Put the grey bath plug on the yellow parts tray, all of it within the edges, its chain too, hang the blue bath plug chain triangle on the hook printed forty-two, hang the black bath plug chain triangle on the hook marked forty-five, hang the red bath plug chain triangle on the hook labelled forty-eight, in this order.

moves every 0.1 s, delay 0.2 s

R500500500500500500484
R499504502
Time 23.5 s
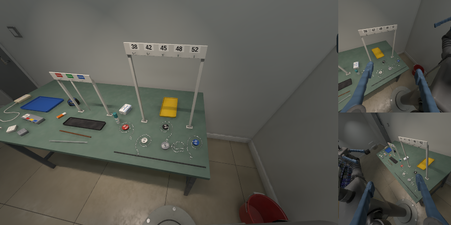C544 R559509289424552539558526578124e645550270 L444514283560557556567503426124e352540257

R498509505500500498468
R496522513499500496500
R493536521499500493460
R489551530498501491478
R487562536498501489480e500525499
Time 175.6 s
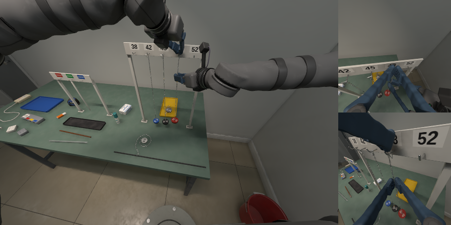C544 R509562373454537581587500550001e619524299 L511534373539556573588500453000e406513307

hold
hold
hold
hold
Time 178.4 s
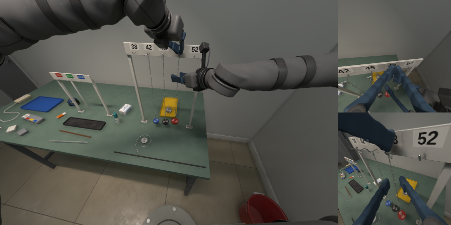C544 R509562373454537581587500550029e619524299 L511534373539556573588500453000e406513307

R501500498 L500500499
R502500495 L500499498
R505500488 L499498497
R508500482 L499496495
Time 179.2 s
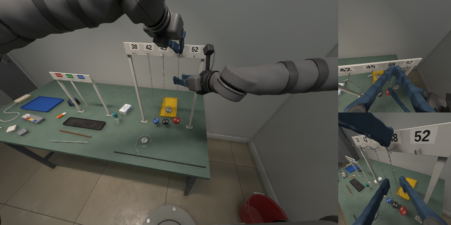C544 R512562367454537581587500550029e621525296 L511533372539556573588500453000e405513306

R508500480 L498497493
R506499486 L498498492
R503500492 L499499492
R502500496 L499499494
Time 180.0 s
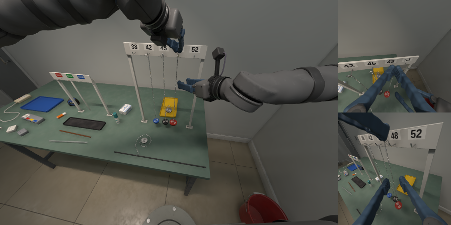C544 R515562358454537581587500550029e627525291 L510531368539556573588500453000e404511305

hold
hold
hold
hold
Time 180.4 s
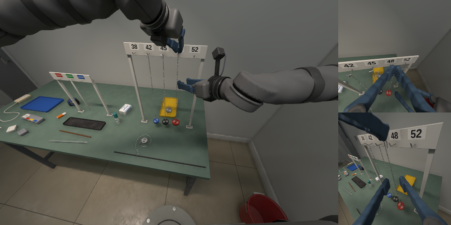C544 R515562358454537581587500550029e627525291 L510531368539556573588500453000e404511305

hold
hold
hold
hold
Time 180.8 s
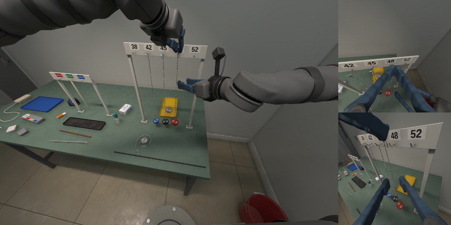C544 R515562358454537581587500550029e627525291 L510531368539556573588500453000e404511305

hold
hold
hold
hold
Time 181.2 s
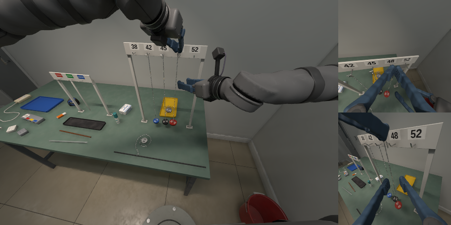C544 R515562358454537581587500550029e627525291 L510531368539556573588500453000e404511305

hold
hold
hold
hold
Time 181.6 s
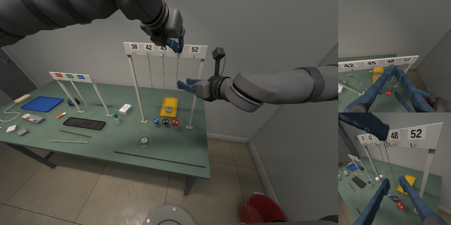C544 R515562358454537581587500550029e627525291 L510531368539556573588500453000e404511305

hold
hold
hold
hold
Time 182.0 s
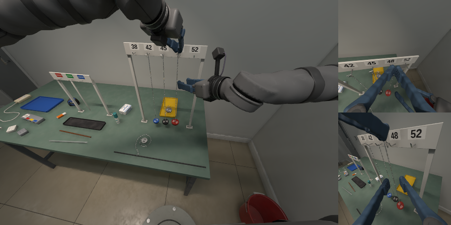C544 R515562358454537581587500550029e627525291 L510531368539556573588500453000e404511305

hold
hold
hold
hold
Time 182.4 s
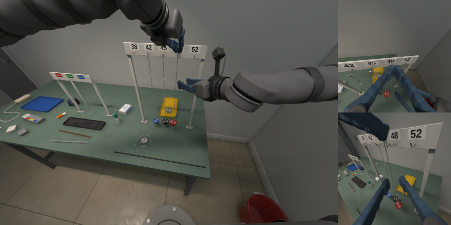C544 R515562358454537581587500550029e627525291 L510531368539556573588500453000e404511305

hold
hold
hold
hold
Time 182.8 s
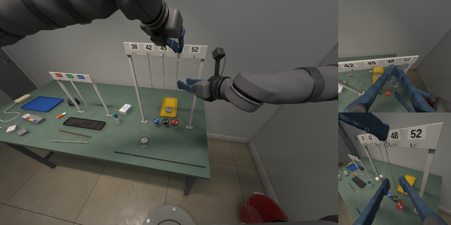C544 R515562358454537581587500550029e627525291 L510531368539556573588500453000e404511305

hold
hold
hold
hold
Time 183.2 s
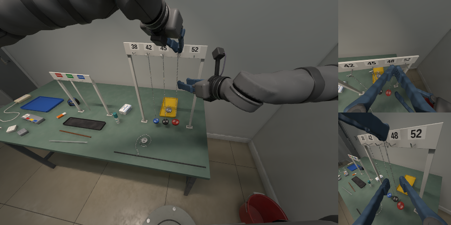C544 R515562358454537581587500550029e627525291 L510531368539556573588500453000e404511305

hold
hold
hold
hold
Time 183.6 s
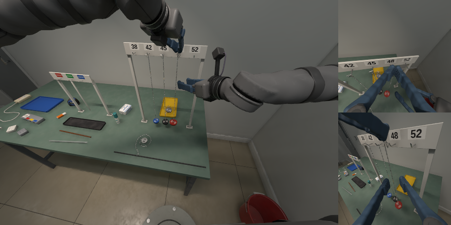C544 R515562358454537581587500550029e627525291 L510531368539556573588500453000e404511305

L500500501
L499500502
L499500503
L499500503
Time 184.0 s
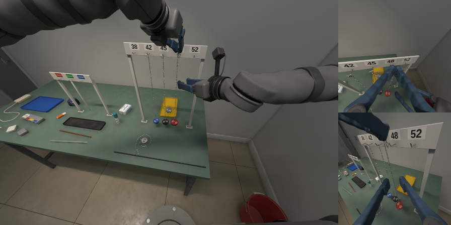C544 R515562358454537581587500550029e627525291 L510531368539556573588500453000e404511305

L499500503
L499500503
L499500504
L499500504
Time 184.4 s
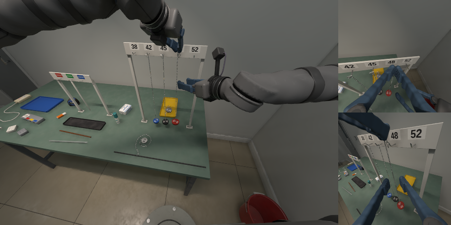C544 R515562358454537581587500550029e627525291 L509531369539556573588500453000e404511305

L499500504
L500500503
L500500503
L501500503
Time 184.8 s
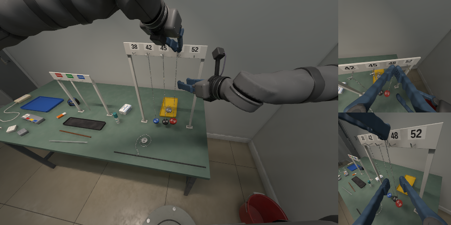C544 R515562358454537581587500550029e627525291 L509531370539556573588500453000e404512305

hold
hold
hold
hold
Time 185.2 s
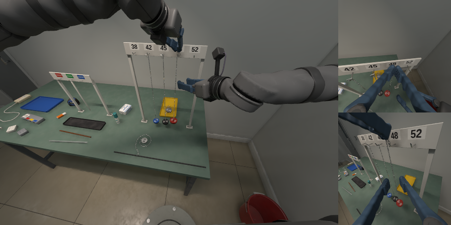C544 R515562358454537581587500550029e627525291 L509532371539556573588500453000e404512305

hold
hold
hold
hold
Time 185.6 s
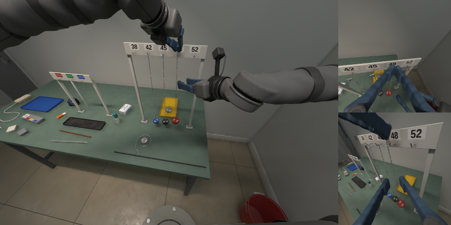C544 R515562358454537581587500550029e627525291 L509532371539556573588500453000e404512305

hold
hold
hold
hold
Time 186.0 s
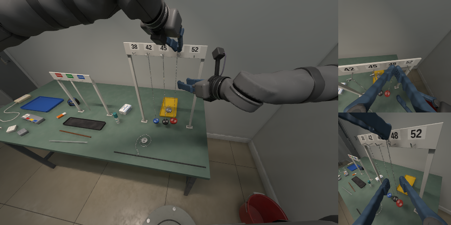C544 R515562358454537581587500550029e627525291 L509532371539556573588500453000e404512305

hold
hold
hold
hold
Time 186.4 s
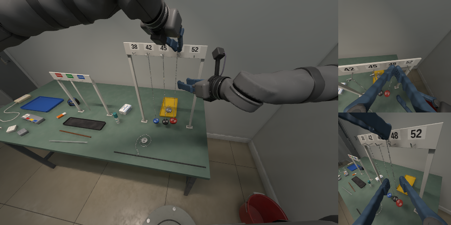C544 R515562358454537581587500550029e627525291 L509532371539556573588500453000e404512305

hold
hold
hold
hold
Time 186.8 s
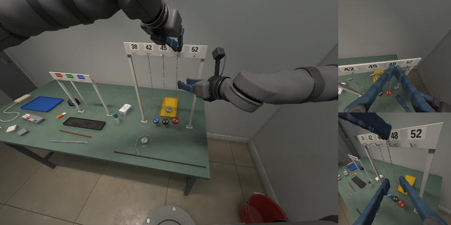C544 R515562358454537581587500550029e627525291 L509532371539556573588500453000e404512305

hold
hold
hold
hold
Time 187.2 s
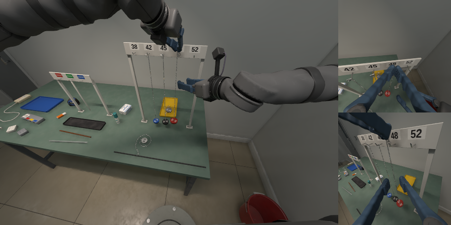C544 R515562358454537581587500550029e627525291 L509532371539556573588500453000e404512305

hold
hold
L499500501
L499500502
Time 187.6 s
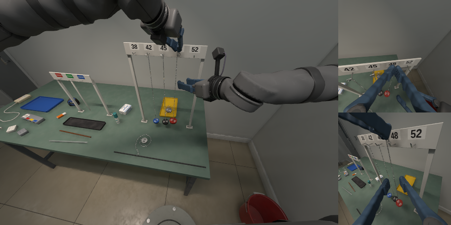C544 R515562358454537581587500550029e627525291 L509532371539556573588500453000e404512305

L498500503
hold
L499501503
L499501503
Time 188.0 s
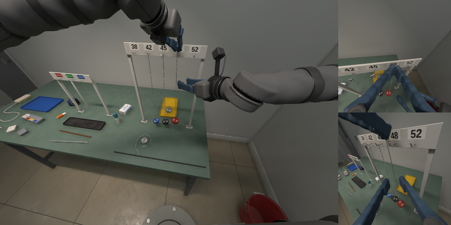C544 R515562358454537581587500550029e627525291 L509532372539556573588500453000e404512305

L500501503
L500500503
L500500502
hold
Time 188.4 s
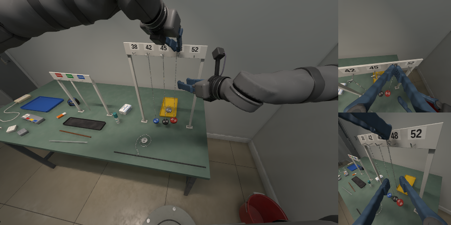C544 R515562358454537581587500550029e627525291 L509532373539556573588500453000e404513305

hold
hold
hold
hold
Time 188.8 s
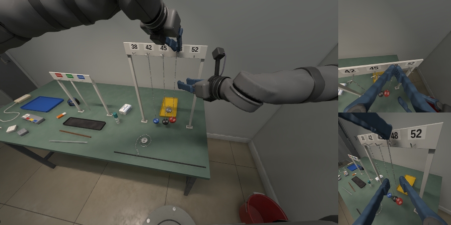C544 R515562358454537581587500550029e627525291 L509532373539556573588500453000e404513306

hold
hold
hold
hold
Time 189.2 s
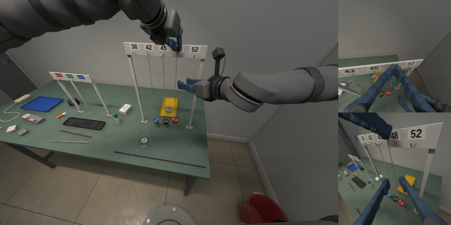C544 R515562358454537581587500550029e627525291 L509532373539556573588500453000e404513306

hold
hold
hold
hold
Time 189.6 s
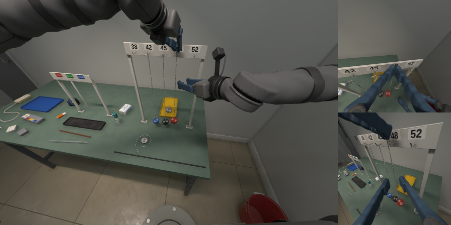C544 R515562358454537581587500550029e627525291 L509532373539556573588500453000e404513306

hold
hold
hold
hold
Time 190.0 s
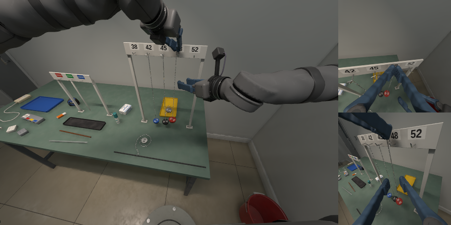C544 R515562358454537581587500550029e627525291 L509532373539556573588500453000e404513306

hold
hold
hold
hold
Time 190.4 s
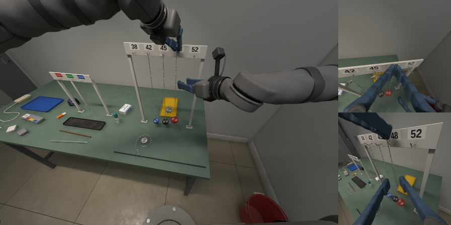C544 R515562358454537581587500550029e627525291 L509532373539556573588500453000e404513306

hold
hold
hold
hold
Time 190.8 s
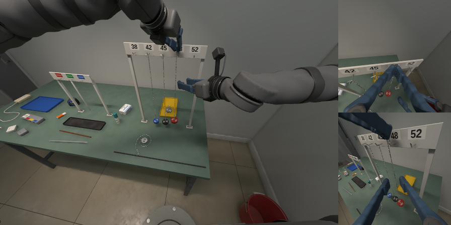C544 R515562358454537581587500550029e627525291 L509532373539556573588500453000e404513306

hold
hold
hold
hold
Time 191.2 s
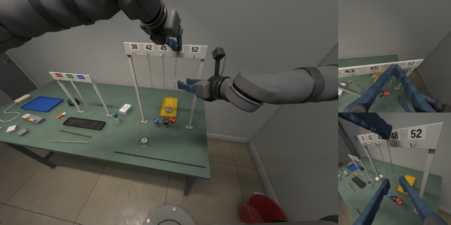C544 R515562358454537581587500550029e627525291 L509532373539556573588500453000e404513306

hold
hold
hold
hold
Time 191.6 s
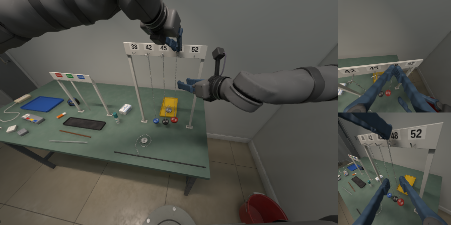C544 R515562358454537581587500550029e627525291 L509532373539556573588500453000e404513306

hold
hold
hold
hold
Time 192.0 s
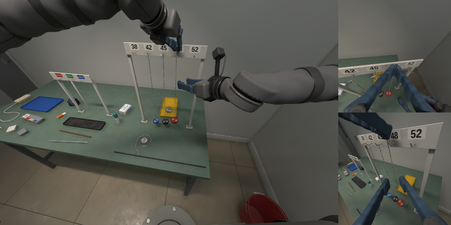C544 R515562358454537581587500550029e627525291 L509532373539556573588500453000e404513306

hold
hold
hold
hold
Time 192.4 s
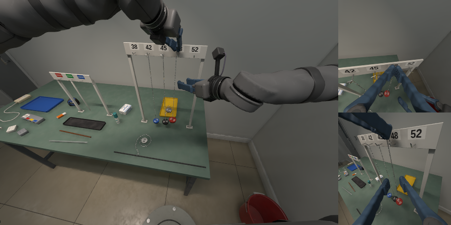C544 R515562358454537581587500550029e627525291 L509532373539556573588500453000e404513306

hold
hold
hold
R499500502 L500501500
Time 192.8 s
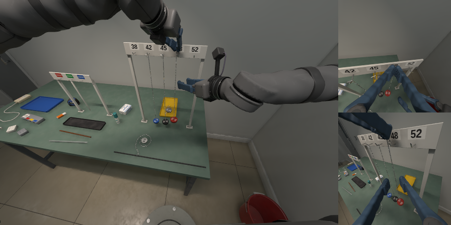C544 R515562358454537581587500550029e627525291 L509532373539556573588500453000e404513306

R499500504500500500496
R497500508 L501503501
R496500512499500500500 L501504502
R495500516e493496506 L501505502
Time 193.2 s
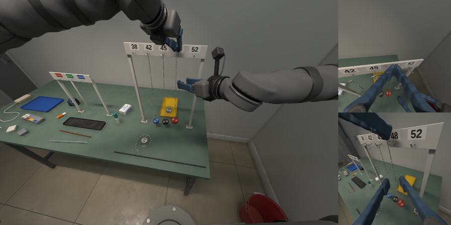C544 R515562359454537581587500550029e626525291 L509532373539556573588500453000e404513306

R493500519 L501505503
R490500521 L501504503
R488500523 L502503503
R486500524 L502502503
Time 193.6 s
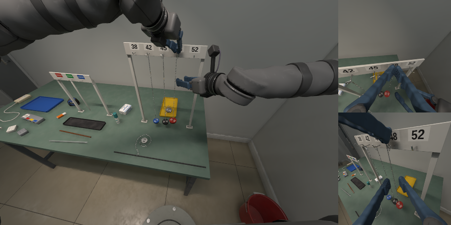C544 R513562364454538580587500550025e624524293 L509534374539556573588500453000e404513306

R486500524 L501501503
R489500520e487498511
R492499514
R496500508 L500500500
